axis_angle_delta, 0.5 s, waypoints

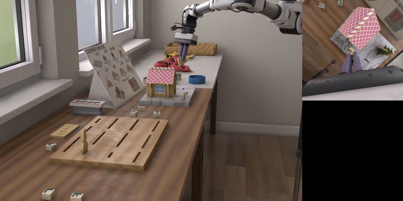R 748 47 197, 16 25 -96, 82 -57 -1, 7. Base. Camera 497 1990 511, 20 -95 -26, -98 -20 0

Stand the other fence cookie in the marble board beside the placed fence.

position: -2.8 -0.7 -10.0; rotation: 0.32 -0.11 0.94 34.7; gripper: 0.8
base: 0.0 0.0 0.0
